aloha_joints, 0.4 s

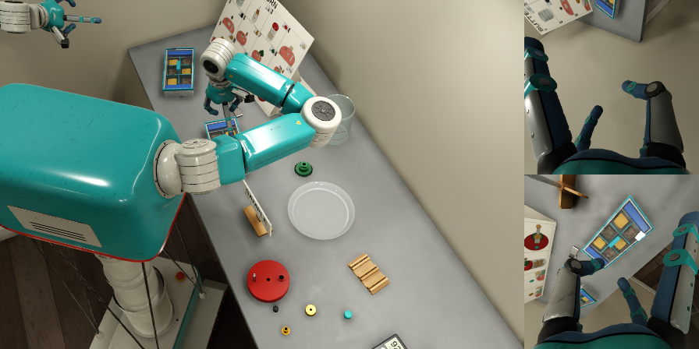R joints 60 58 -49 127 -98 101 137, 370 -220 198, 8 1 -100, -49 87 -3, 31, tips 0 -22 123, 96 0 109, 0 22 123, -95 0 110. L joints 91 85 -83 137 -133 60 -92, 489 259 330, 81 -12 -57, -58 -2 -82, 43, tips 0 28 123, 96 0 108, 0 -28 123, -93 0 111. Torso joints 554. Base. Camera -517 -553 1272, 54 14 -83, 25 -97 1
[1.592, 1.483, -1.441, 2.383, -2.325, 1.042, -1.611, 0.34, 0.000, 0.028, 0.123, 0.096, 0.000, 0.108, 0.000, -0.028, 0.123, -0.093, 0.000, 0.111, 1.039, 1.013, -0.848, 2.221, -1.705, 1.755, 2.394, 0.24, 0.000, -0.022, 0.123, 0.096, 0.000, 0.109, 0.000, 0.022, 0.123, -0.095, 0.000, 0.110, 0.554, 0.000, 0.000, 0.000]

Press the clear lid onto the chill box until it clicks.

done
